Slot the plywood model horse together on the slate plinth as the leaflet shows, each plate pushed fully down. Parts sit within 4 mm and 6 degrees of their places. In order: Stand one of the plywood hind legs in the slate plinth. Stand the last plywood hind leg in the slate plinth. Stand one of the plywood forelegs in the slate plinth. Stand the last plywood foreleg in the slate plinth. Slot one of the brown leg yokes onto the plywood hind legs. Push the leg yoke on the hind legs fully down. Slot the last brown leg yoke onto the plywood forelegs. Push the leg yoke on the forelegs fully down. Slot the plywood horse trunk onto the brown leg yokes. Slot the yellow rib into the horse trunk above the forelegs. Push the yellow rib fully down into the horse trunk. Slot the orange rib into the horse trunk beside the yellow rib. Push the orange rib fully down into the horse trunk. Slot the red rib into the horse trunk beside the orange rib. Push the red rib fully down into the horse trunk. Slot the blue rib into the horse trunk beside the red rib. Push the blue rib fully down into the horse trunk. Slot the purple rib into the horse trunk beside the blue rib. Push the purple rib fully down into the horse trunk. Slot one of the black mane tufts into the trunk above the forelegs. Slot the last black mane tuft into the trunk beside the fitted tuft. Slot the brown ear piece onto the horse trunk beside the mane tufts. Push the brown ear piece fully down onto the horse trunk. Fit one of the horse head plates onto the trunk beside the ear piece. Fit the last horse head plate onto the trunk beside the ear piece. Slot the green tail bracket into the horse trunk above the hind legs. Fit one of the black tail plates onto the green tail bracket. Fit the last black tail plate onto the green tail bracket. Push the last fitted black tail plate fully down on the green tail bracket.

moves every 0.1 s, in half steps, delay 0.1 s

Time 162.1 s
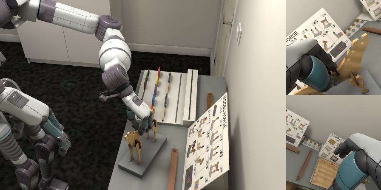C541 R432655387501600500595499469119t521486652i530630654m506630655e308654376 L496745479502600497412503548000t521452653i532432655m509432654e455696608

L500510500
L498514500
L500512500
L502510500
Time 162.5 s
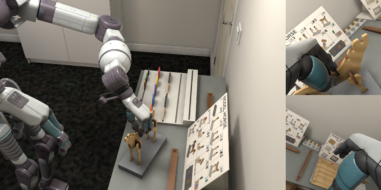C541 R432655387500600500595499469119t521486652i530630654m506630655e308654376 L495747479502600497412503548000t521452653i532432655m509432654e455696608

L500508500
L500506500
L500504500
L500504500
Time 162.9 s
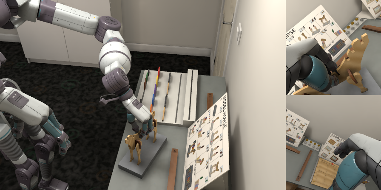C541 R432655387501600500595499469119t521486652i530630654m506630655e308654376 L495749479502600497412503548000t521452653i532432655m509432654e454697608

L500504500
hold
L500504500
hold
hold
L500500500
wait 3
